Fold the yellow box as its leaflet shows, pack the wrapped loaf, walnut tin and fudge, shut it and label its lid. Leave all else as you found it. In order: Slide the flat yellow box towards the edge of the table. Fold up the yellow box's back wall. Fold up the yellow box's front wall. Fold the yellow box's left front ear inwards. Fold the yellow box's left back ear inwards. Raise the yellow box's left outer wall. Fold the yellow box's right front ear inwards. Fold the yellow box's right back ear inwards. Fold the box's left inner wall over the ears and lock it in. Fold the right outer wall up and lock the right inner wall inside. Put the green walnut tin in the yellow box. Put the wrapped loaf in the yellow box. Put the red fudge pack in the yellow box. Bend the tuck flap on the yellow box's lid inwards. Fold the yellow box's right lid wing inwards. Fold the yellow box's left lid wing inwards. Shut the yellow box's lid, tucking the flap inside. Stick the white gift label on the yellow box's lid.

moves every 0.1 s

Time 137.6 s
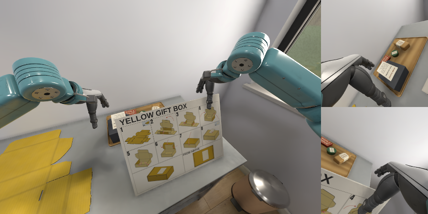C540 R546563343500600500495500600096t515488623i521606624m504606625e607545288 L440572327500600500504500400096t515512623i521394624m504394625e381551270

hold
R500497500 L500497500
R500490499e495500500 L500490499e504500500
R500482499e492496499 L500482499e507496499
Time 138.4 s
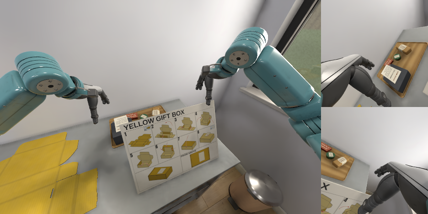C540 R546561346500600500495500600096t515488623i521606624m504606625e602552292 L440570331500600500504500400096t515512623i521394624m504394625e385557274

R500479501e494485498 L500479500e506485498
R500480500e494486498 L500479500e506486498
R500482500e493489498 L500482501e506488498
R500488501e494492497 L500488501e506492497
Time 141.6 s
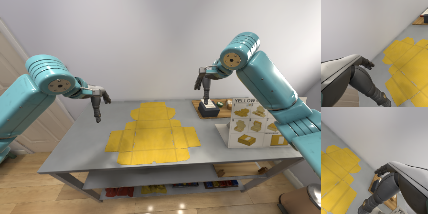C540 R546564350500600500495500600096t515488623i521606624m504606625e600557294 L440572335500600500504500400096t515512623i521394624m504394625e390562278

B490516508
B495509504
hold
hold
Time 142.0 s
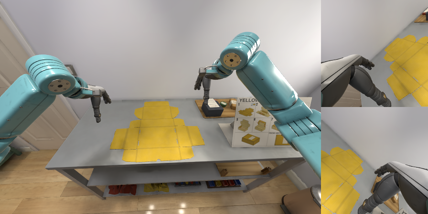C540 R546564350500600500495500600096t515488623i521606624m504606625e598557294 L440572335500600500504500400096t515512623i521394624m504394625e388562276

hold
hold
hold
R502524507497496503500 L499521511499499493500
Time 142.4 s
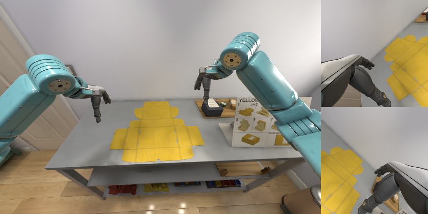C540 R546564350500600500495500600096t515488623i521606624m504606625e598557294 L440573335501600500504500400096t515512623i521394624m504394625e388562276

R505548515494492506500 L499541522497498486500
R506560519492491507500 L498552527496497484500
R505558519493490507500 L498551527497497484500
R504558518493490507500 L499551526498497483500
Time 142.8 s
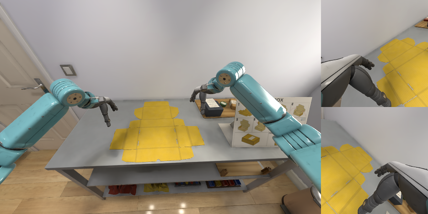C540 R548589358491599488480510598096t515488623i521606624m504606625e600567289 L440594346524597495508493401096t515512623i521394624m504394625e389572271

R504559518493491507500 L499551526498497483500
R505559518493491507500 L499552527497496483500
R505558518493491507500 L499552527497496483500
R505555517493491506500 L499549526498497484500
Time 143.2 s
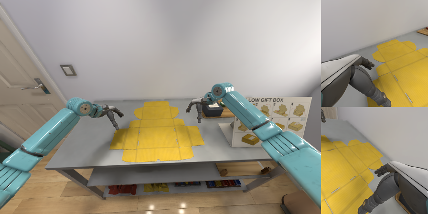C540 R549613364483595475466518592096t515488623i521606624m504606625e594574288 L441615357547588492510486402096t515512623i521394624m504394625e394582269

R504552516494491506500 L499546524498497485500
R503536511496494504500 L499532516499498490500
R502516505 L500515507
L500502501501499499500
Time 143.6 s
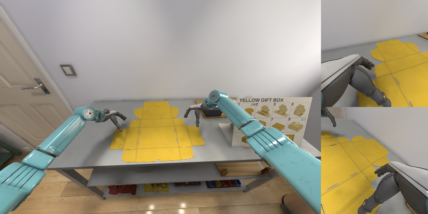C540 R550625368480593469459521589096t515488623i521606624m504606625e585575292 L441626362558581491510483402096t515512623i521394624m504394625e400586271

hold
hold
L500501501
hold
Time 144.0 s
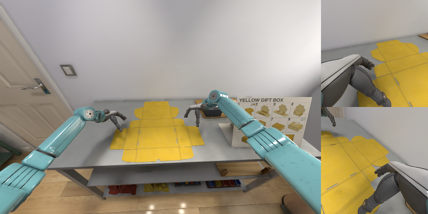C540 R550625368481593469459521589096t515488623i521606624m504606625e586575292 L441626362558581492510483402096t515512623i521394624m504394625e400586271

R501500500
hold
hold
hold
hold
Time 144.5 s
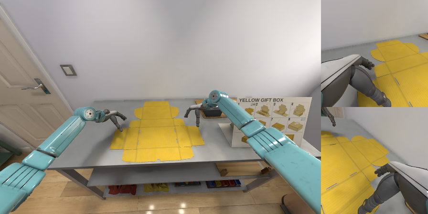C540 R551625368481593469459521589096t515488623i521606624m504606625e586575292 L441626362558581492510483402096t515512623i521394624m504394625e400586271

Re494506499
Re490510498
Re488510498
Re488508499
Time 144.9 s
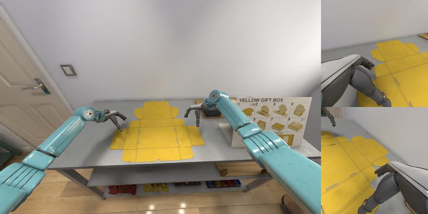C540 R551625368480593469459521589096t515488623i521606624m504606625e582578292 L441626362558581492510483402096t515512623i521394624m504394625e400586271

hold
hold
L500500500
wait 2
R501512497 L501512498
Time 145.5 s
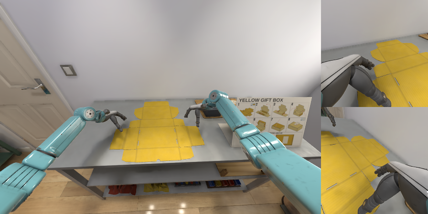C540 R551625368481593469459521589096t515488623i521606624m504606625e580579292 L441626362558581492510483402096t515512623i521394624m504394625e400586271

R502524495 L502524497500501500500
R503530493500501500500 L502530496
R502527494 L502526497
R501521496 L502520497
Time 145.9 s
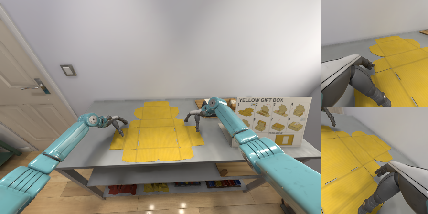C540 R551636366480593469460521589096t515488623i521606624m504606625e580583289 L442636361558581491509483402096t515512623i521394624m504394625e403589270

R500514499 L501513499
R500511500 L500511500
R500509500 L500510500
R500506500 L500507500
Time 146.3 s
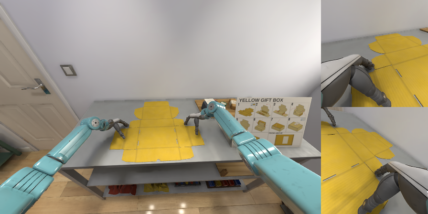C540 R552641365480593469460521589096t515488623i521606624m504606625e579584289 L442641361558581492509483402096t515512623i521394624m504394625e405591269

hold
hold
R498502498 L502502497
R497502493 L504502492
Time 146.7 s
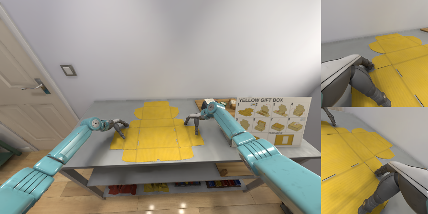C540 R551642365480593470460520589096t515488623i521606624m504606625e579585289 L442642361558581492510484402096t515512623i521394624m505394625e405591269

R497502483 L505502483m499499500
R499502472 L504502474e483505479
R501501467 L502502468m498502501
R501501466 L502502467498501500500m498503501
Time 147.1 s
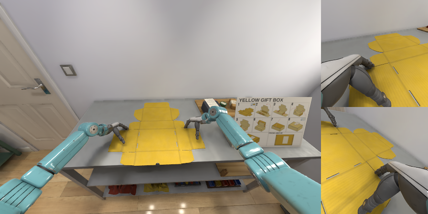C540 R551642356480593470460520589096t515488623i521606624m504608625e585592279 L444641352558581493510484402096t515512623i521394624m505391625e399593261

R500501467m500498501 L503502468m498504501
R500502467m500498501e513514472 L503502468m498505501
R501502467 L502503467
R501502467m500497501 L502503467m498505501
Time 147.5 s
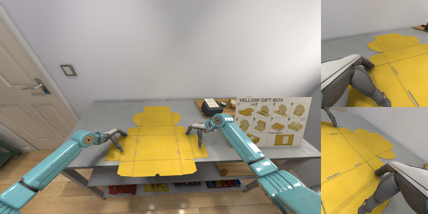C540 R551642343480594471460520590096t515488623i521606624m504608625e592598268 L445642339558581492509484402096t515512623i521394624m504392625e392594250

R500502467 L503503467
R499499469 L503501470m498505502
R492488477500499499500 L500494483
R483477487504497497500 L498487498498501499500m499504501
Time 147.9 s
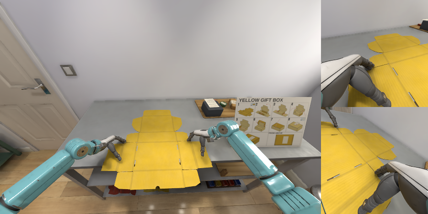C540 R550640331481594471460519589096t515488623i521606624m504605626e597600258 L445641328557582492509484402096t515512623i521394624m503396626e388593242

R472481488512493493500m500500499 L495485510499500496500m501501500
R462492483519489489500m500501499 L494490514499499493500m501498499
R457499478523486488500 L494495516499497490500m501497499
R455501477525485487500 L494499518499496488500
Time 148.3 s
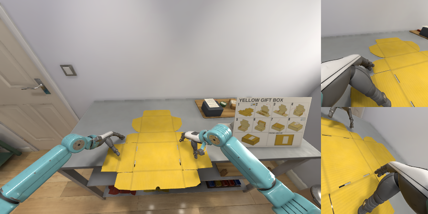C540 R536635325497600493449504586096t515488623i521606624m504606625e595603254 L443636333565576492509481402096t515512623i521394624m503395626e388592245

R456502477525485486500 L494501519499496487500
R456502478525485486500 L494502519499496487500
R457502478525486487500 L494501519500496487500
R458503478525486488500 L494502519500496487500
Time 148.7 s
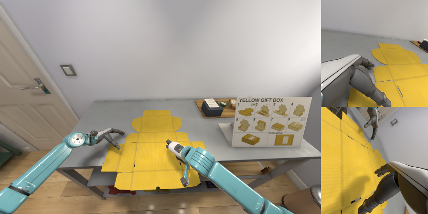C540 R518636317514594531431487571096t515488623i521606624m504606625e587609247 L441636341578562495511478403096t515512623i521394624m504394625e392594249

R462506482520489490500 L494502519499496487500
R466510488515492492500 L495502519499496487500
R471513494508495495500 L495502519499496487500
R477515497 L495502519499496487500
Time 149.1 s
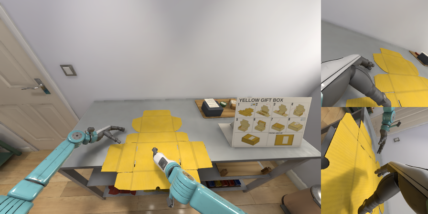C540 R503639312520583553421482558096t515488623i521606624m504606625e577613241 L439636349589545498511475404096t515512623i521394624m504394625e399596255

R487514499 L494502519499496488500
R496513500 L495502518499496489500
R501511500 L498502511500497493500
R501510500 L500501504500499497500
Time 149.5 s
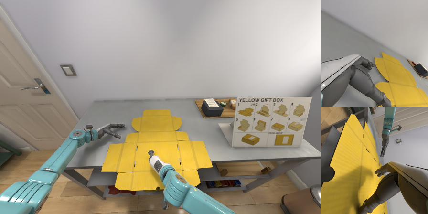C540 R499644312520582553420482558096t514487623i521606624m504606625e574614240 L438636356595531503512472405096t515512623i521394624m504394625e405596263

R501508500
Rt503500500
hold
hold
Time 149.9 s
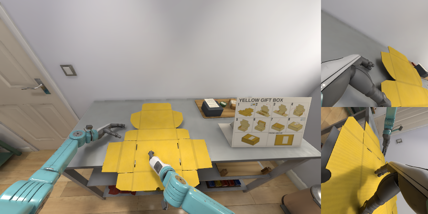C540 R499646312520582553420482558096t513487623i521606624m504606625e574614240 L438636357595530503512472405096t515512623i521394624m504394625e406596264

Rt505501501
L507502501500499499500
L519505503501497498500
Rt506501501 L528506504501495497500
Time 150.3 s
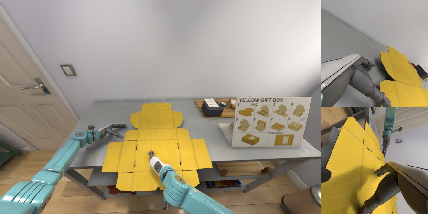C540 R499646312520582553420482558096t513487623i521606624m504606625e574614240 L441637357596529505513472405096t515512623i521394624m504394625e407597263

L531505504501495496500
Rt506501501 L530504502501496496500
L529503501501497496500
R501503501498500501500t507501500 L528499498500498494500
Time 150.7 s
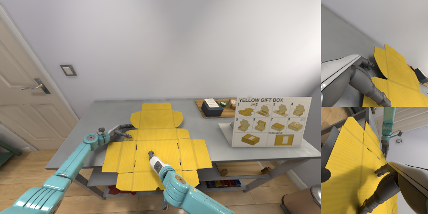C540 R499645312520582553420482558096t514488623i521606624m504606625e574614240 L454638358597523511517472405096t515512623i521394624m504394625e414602261

R501502502494500501500 L527493493498500491500
R501502503490501500500t507501501 L522486484501505490500
R501502503488501500500 L514479475508509491500e497508484
R501503503488501500500 L506476469515513494500
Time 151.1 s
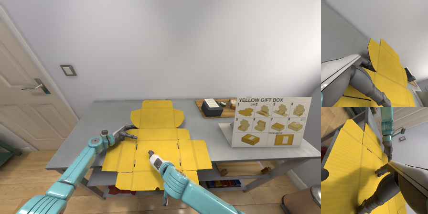C540 R499645312519588543420488559096t519488623i520606624m504606625e573614244 L463633352599511506508474404096t515512623i521393624m504394625e415605256

R502504504488501499500t500501500i502499500 L500476466518515497500
R502506504490500498500t496500500 L498480462516517500500i501504501
Ri503500500m501502500 L498484460511517502500i501506502
R503507502496501497500t496499500 L498489459509514505500m501499500
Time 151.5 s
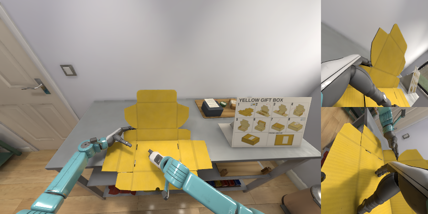C540 R499645313517592534420493559096t517488623i519605624m504606625e573613248 L462624336599511487487495401096t515512623i520391623m504394625e411606248

Ri504500501 L500496457509508509500i502506503
Rm500501501 L503505456512503513500i502506503
L505513457516499516500m501503500
L503508478510499509500m500504501
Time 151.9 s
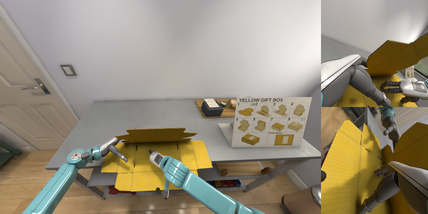C540 R499645313518593533420494560096t515487623i522605624m504607626e572613248 L462626318594530485482509402096t515512623i522396625m504391625e405607231

Rm500499500 L499495512494502495500m500504501
L496489540485502486500m500504501
L496493550486498487500i500498499
Rt501501501 L496501549491490494500i499497499m500499500e510495536
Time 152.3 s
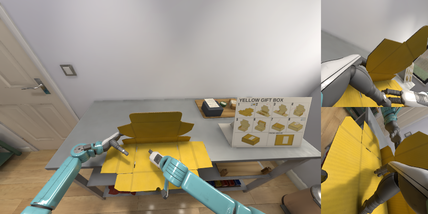C540 R499645313519593532420496560096t514486622i523605625m504606626e572613248 L461623329597517482482499402096t515512623i522399626m504395626e408607243

Rt502502501i499501500 L495507546495483503500i499495499
Ri499502500 L483509538497482509500i499494498
L467507526499489510500
R502496502i499500500 L457504512502496511500
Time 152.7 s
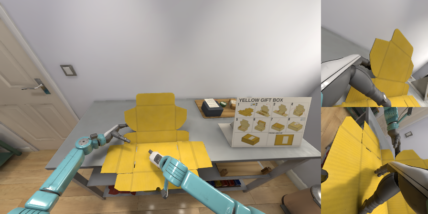C540 R499646313520593532420497560096t514487623i523606624m504606626e571613249 L454626346597524500502493400096t515512623i521394624m504394626e407604251

R502485505499499500500 L459499498507501512500
R502480511496492501500 L467495480514504514500i500501500
R502486516491483502500i499500500 L476490463521505516500
R503495520486476503500t499500500 L487491452524504515500
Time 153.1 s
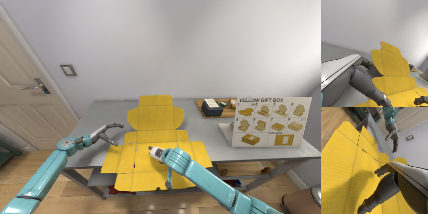C540 R500640316516595528414499550096t516488623i522606624m504606626e574610257 L440625339591542504498512401096t515512623i521395624m504394626e399602243

R504500523484472504500 L497494446524502511500
R504501525483471504500 L507499444524500506500
R504501525483471505500 L516503443524497502500
R502503519487477504500 L520506442523496500500
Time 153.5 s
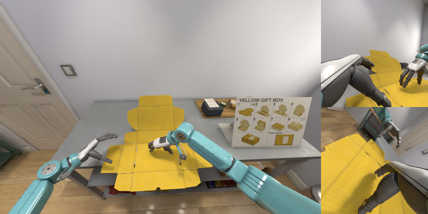C540 R501641326503600508401502511096t515488623i521606624m504606626e577599275 L441624317585548520496545411096t515512623i521394624m504394626e404607216

R500507510493488503500 L521507442523495499500
R499511502 L521507442523494499500e555502447
R500512500 L522508443523494499500e545494453
R501513499500500500500 L524514450523495498500e535492468
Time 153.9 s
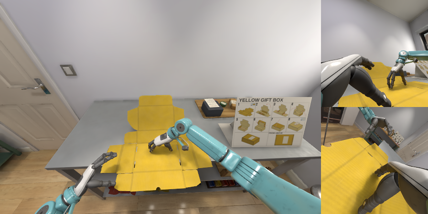C540 R501644328500600502400500500096t515488623i521606624m504606626e574597279 L449626293582538542502572431096t515512623i521394624m504394626e425607193

R500513500 L527524462523495497500e536499489
R500513499 L530534476522495496500e538509511
R501512499 L534541489521495495500e532517531
L531537496517496495500e518516536
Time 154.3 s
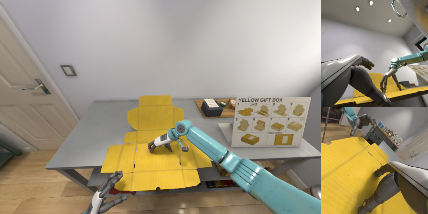C540 R500646329497600503400497500096t515487623i521606624m505605625e573598278 L461638282580518558511590458096t515512623i521394624m504394626e439610195

Rm499502501 L518521500509498497500
Rm498503501
hold
hold
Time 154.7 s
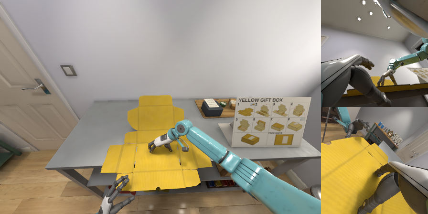C540 R500646329497600503400497500096t515487623i521606624m505605625e573598278 L465643282579511561514593465096t515512623i521394624m504394626e441612201

Rt500502501m498504501
Rm497504501
hold
Rm497505501 L500501502
Rt500502501
L500500502
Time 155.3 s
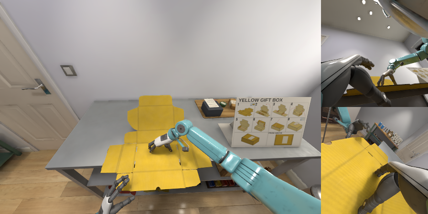C540 R500645329497600503400497500096t515487623i521606624m505605626e574598278 L465644282579511560514593465096t515512623i521394624m504394626e441612201

Rm497505500
hold
L500501502
R501513499 L503500510
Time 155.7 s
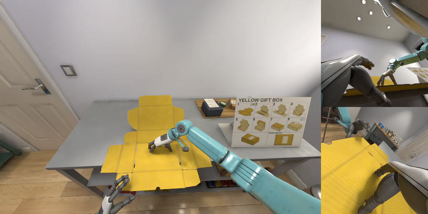C540 R500646329497600503400497500096t515488623i521606624m504607625e574598278 L466644283579511560514593465096t515512623i521394624m504394626e441612201

R501515499 L507499519e500504510
Rt501502501 L509495521e496503507
R501515499 L508491517498501501500e495500500
L506484512494503505500e492496487
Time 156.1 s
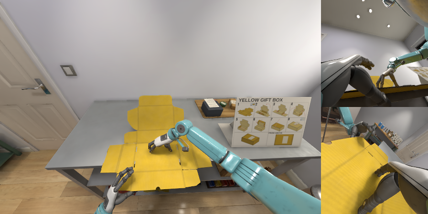C540 R500646329497600503400497500096t515487623i521606624m504606625e573598278 L469641290579513559512592463096t515512623i521394624m504394626e440613204

Rm498505500 L506478509490506509500
L508475512484509513500
Rt501503501 L510476517478511516500e462492489
L510481521474512516500t501496501
